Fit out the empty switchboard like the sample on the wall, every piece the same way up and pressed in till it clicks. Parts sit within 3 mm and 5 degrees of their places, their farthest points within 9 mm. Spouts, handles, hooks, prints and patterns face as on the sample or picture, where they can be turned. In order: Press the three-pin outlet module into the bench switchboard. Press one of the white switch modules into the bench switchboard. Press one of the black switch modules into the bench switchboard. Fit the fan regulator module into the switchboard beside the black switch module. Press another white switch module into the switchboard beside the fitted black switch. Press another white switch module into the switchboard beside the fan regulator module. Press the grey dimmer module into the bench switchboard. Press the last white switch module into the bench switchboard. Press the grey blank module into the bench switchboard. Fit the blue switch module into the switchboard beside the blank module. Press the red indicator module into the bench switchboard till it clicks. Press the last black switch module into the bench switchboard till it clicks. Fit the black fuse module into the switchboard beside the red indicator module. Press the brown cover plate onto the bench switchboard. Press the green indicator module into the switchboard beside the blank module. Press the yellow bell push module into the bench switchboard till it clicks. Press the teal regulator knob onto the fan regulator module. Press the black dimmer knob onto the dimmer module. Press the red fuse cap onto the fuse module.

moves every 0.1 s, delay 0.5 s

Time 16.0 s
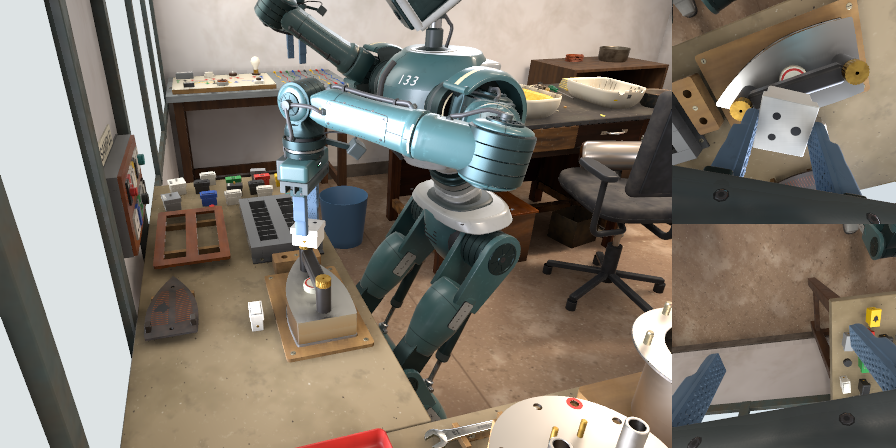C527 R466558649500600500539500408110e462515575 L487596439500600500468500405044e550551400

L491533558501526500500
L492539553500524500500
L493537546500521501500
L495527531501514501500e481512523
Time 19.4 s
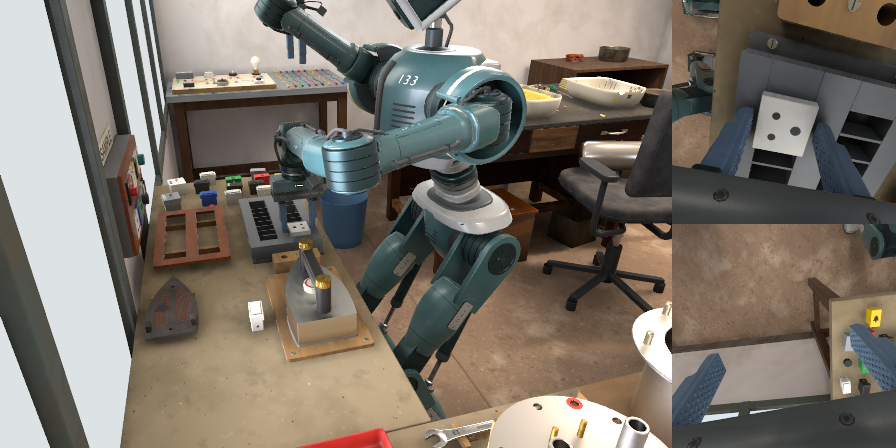C527 R466558649500600500539500408110e462515575 L477629499500600500404500471055e506565430

L497474486500492500503e507483489
Re500499500 L495465474500485500500e514478480
L492469459500476500500e523482472
L490479447500470500500e529490469
L489489441500466500500e531494471
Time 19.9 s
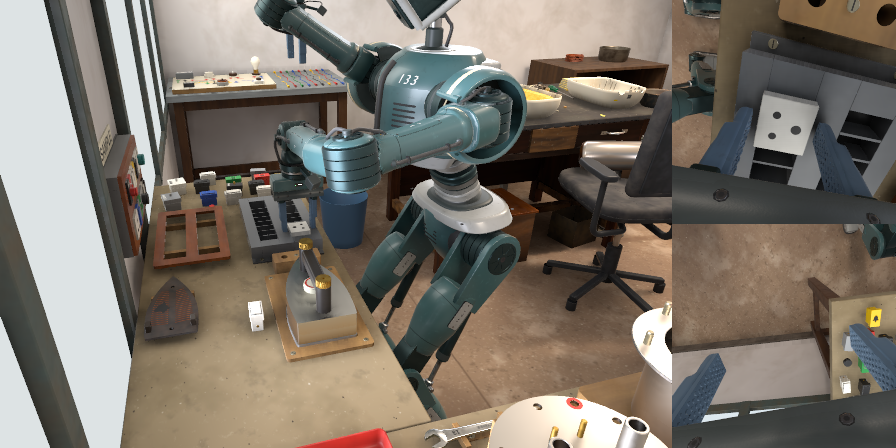C527 R466558649500600500539500408110e462515575 L477628498500600500404500471055e506564430

L489497440500465500500
L489501441500465500500
L488503441499465500500
L488509440499465499500
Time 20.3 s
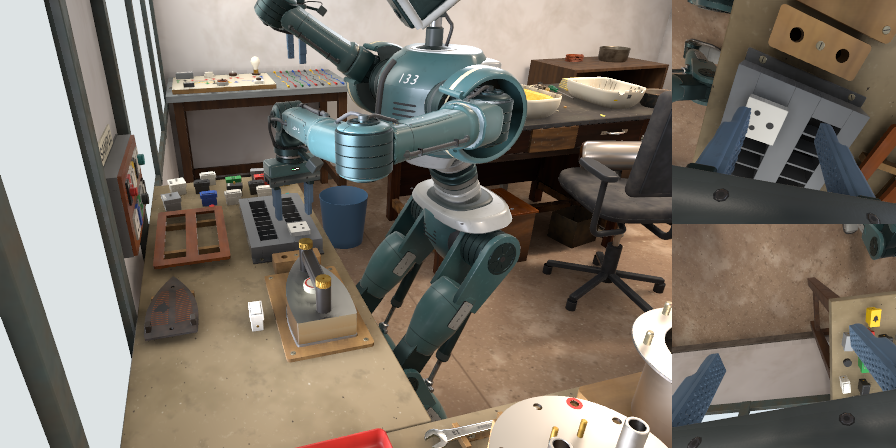C527 R466558649500600500539500408110e462515575 L475616488500600500413500451058e512557422

L489513442500466500500e518505489
L489516443500467500500e516504491
L490518446499469500500e511505494
L492517461499477500500
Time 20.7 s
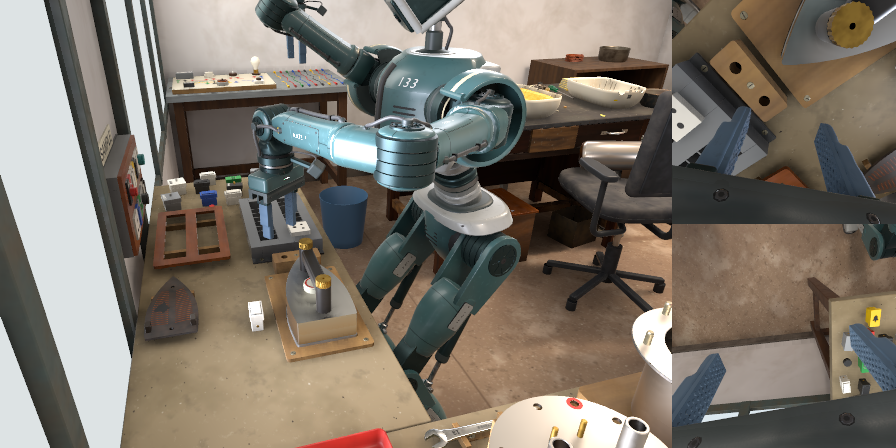C527 R466558649500600500539500408110e462516576 L471613462500600500449500414058e526556411

L495514476500486500500
L498509489500494501500
L499505497
L500502500499500500500
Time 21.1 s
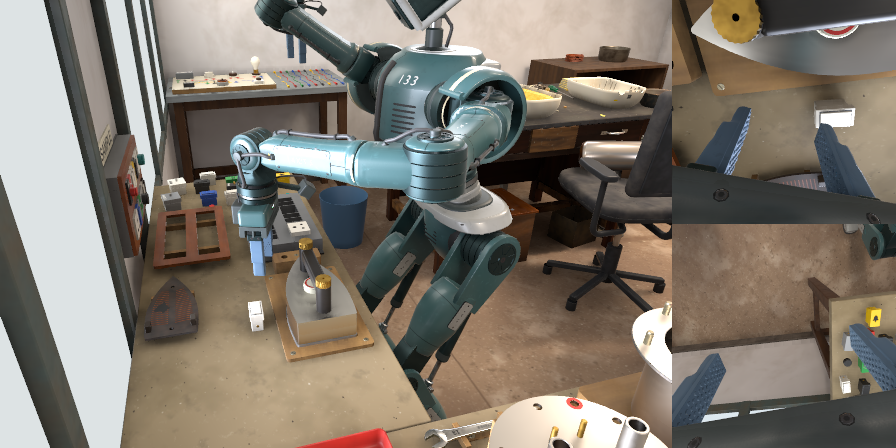C527 R466558649500600500539500408110e462515575 L466618435500600501500501400058e534558406

hold
hold
L500504501
L500508501
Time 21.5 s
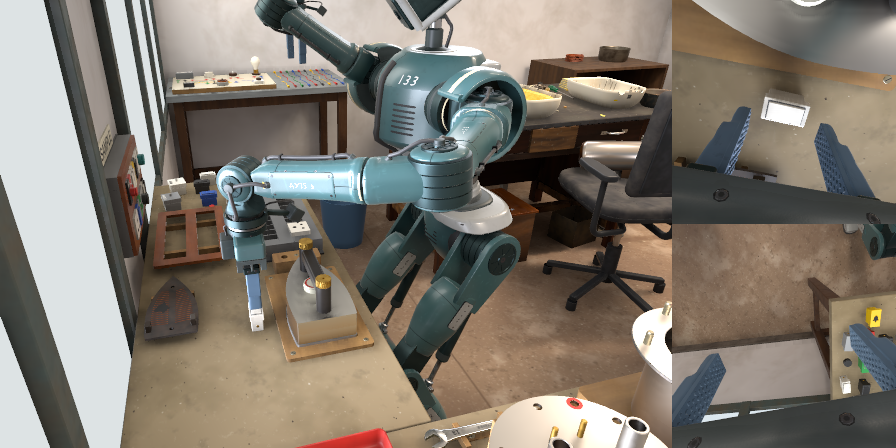C527 R466558649500600500539500408110e462515575 L464624423500600501524501403058e536561405

L501511500
L501512500
L501512500500501500500
L500510500
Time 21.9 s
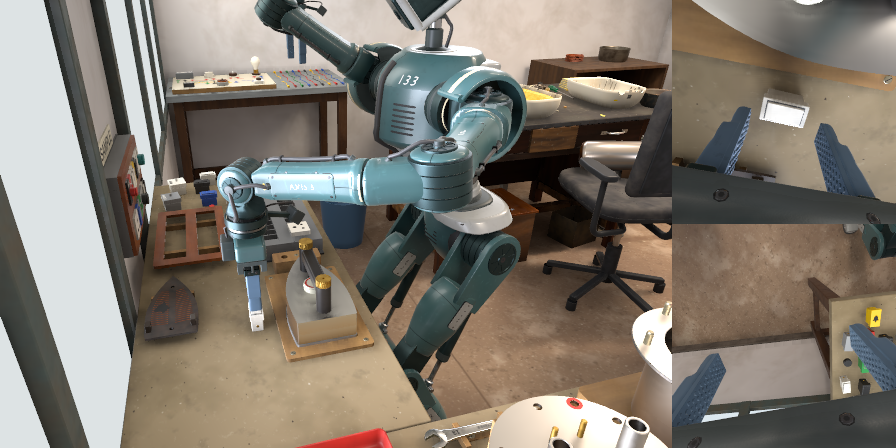C527 R466558649500600500539500408110e462515575 L464624423500600500524500403058e536561405

L499506500
L499503500
L500501500
hold
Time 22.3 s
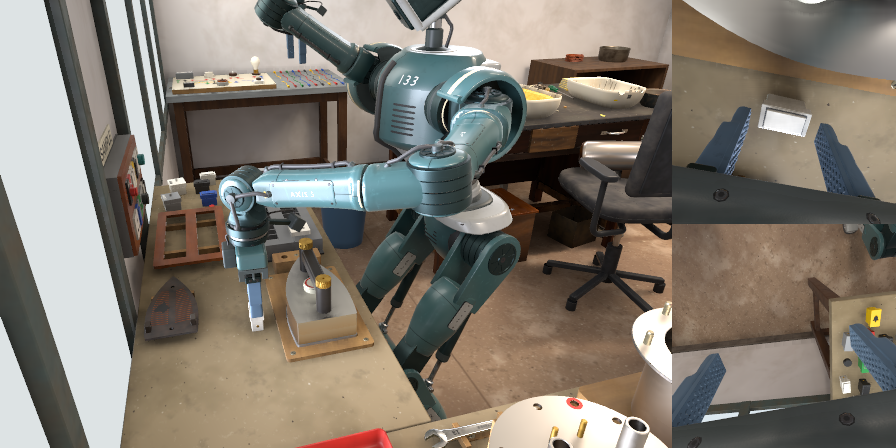C527 R466558649500600500539500408110e462515575 L464629423500600500524500403058e536563405

L500500500500500500478
hold
hold
hold
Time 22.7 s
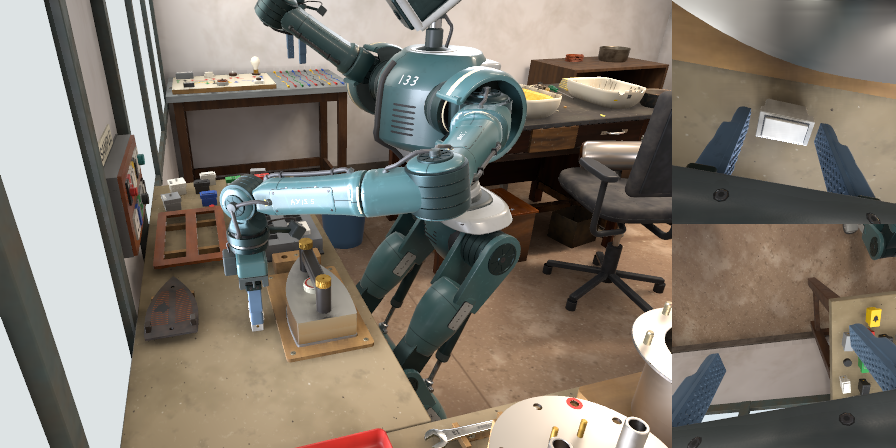C527 R466558649500600500539500408110e462515575 L464632423500600500523500403058e535564405

hold
hold
hold
hold
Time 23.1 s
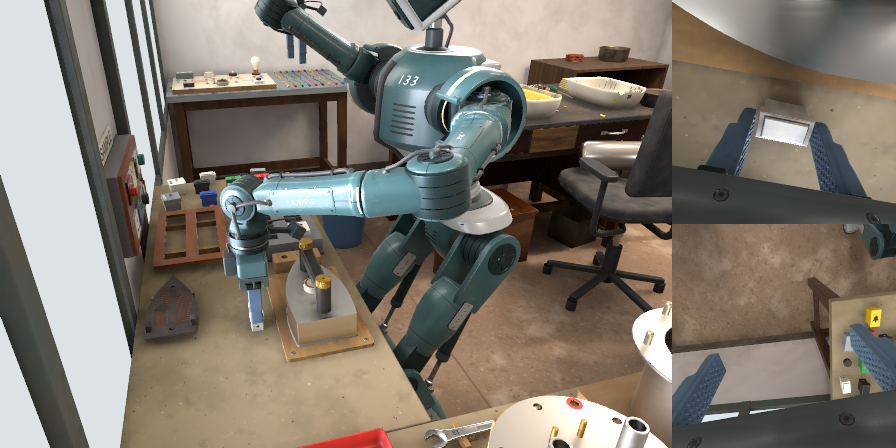C527 R466558649500600500539500408110e462515575 L464632423500600500523500403045e535564405

L500496503500501500500
L500490509500504500500
L498479521500512500500
L497468534500519500500e489485505
L497463545500525500500e485482509
L497464551500528500500e480483512
L497471554501529499500
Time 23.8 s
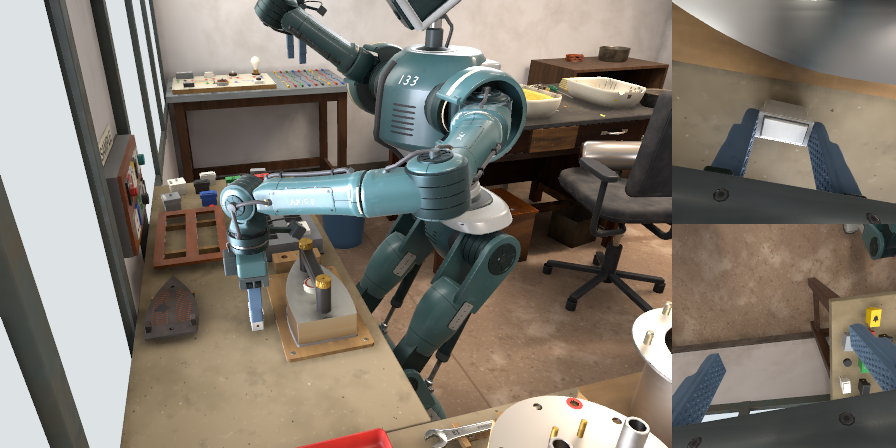C527 R466558649500600500539500408110e462515575 L464632423500600500523500403044e535564405

L497482553501529499500
L496492554500530500500
L496499554500530500500
L496505554501530500500e472499527
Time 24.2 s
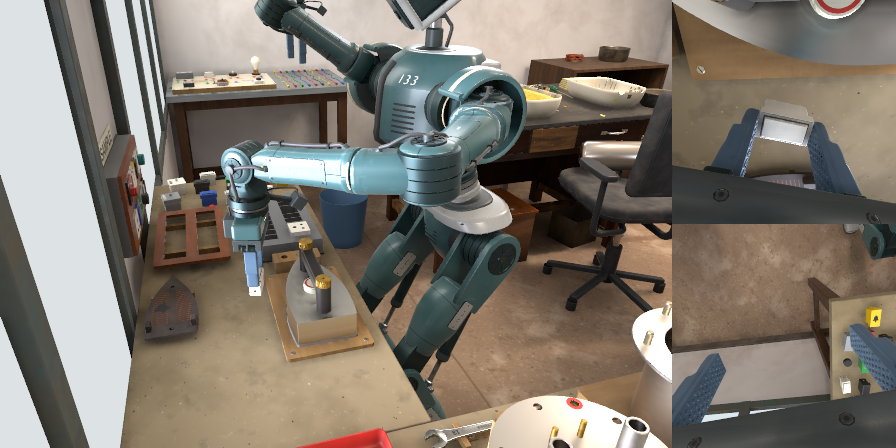C527 R466558649500600500539500408110e462515575 L463621434500600499502499400044e531558407

L496509554501529500500
L497511553500529500500
L497511552500529501500
L496511547501526501500
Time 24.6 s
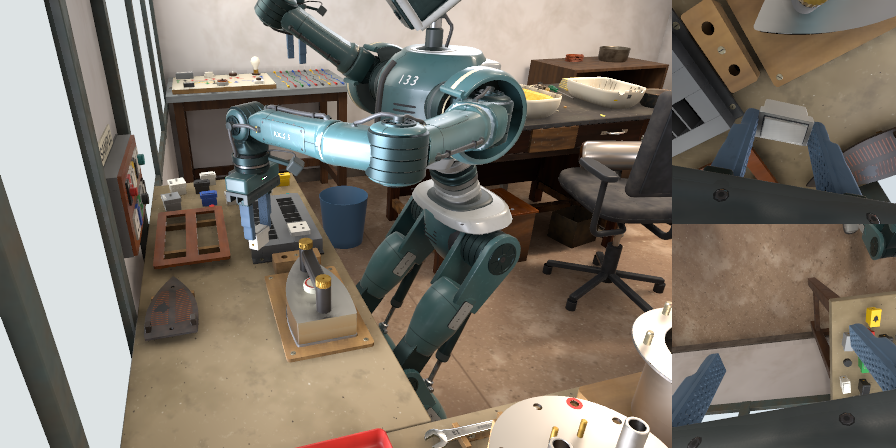C527 R466558649500600500539500408110e462515575 L461610461500600500453500411044e520555415

L497510540501521500500
L498506526500514500500
L499503513500507500500
hold
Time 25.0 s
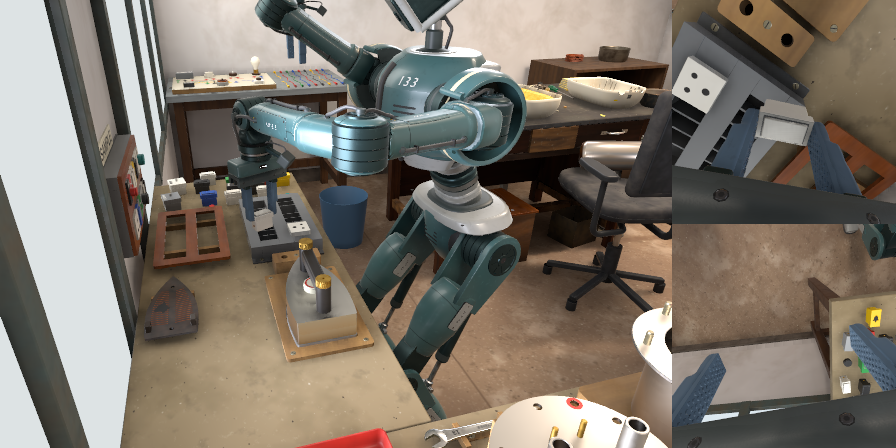C527 R466558649500600500539500408110e462515575 L459613482501600500423500436044e507556428

hold
L500500500500500500500
hold
L500501500
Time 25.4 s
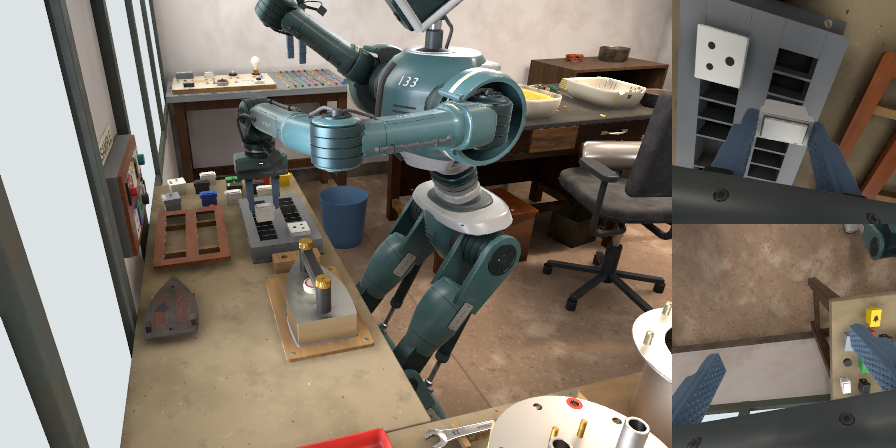C527 R466558649500600500539500408110e462515575 L458617502500600500405500470044e500559440

L500504499
L499508499
L499511499500501500500
L500512500
L500511500e501502499
